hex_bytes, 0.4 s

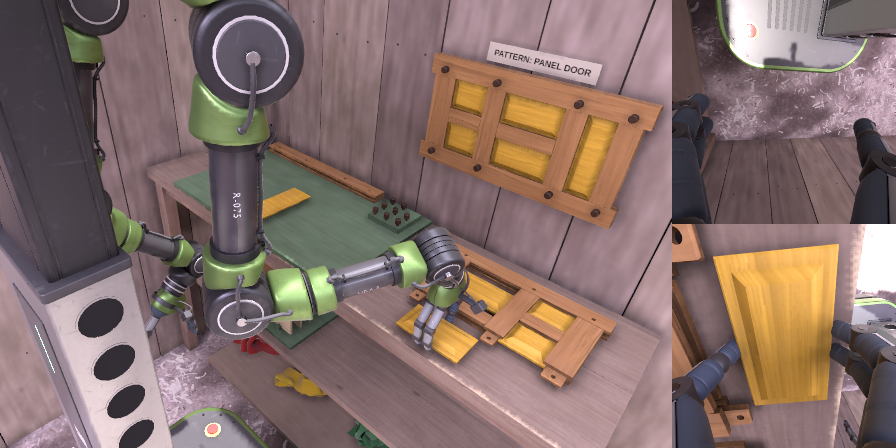R 244 706 703, -1 100 -2, -69 -2 -73, 78, tips 0 -47 145, 12 48 146, -12 48 146. L -400 956 889, -12 98 -13, -68 -17 -72, 126, tips 0 75 145, 12 -74 147, -12 -74 147. Base. Camera 1574, 3 54 84, 100 -5 0

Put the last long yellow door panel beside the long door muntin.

7F66CA7F88008008007FA800800800800800800800800800800800800800800800000800800800800800800800800800800800800
